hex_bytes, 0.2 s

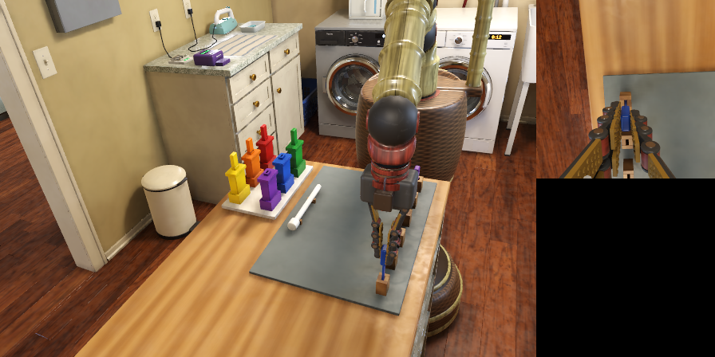R 172 587 646, 0 100 0, -90 0 44, 11. Base. Camera 708, -5 53 85, 100 10 0

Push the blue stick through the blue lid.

80280370A800800800FFB800800800
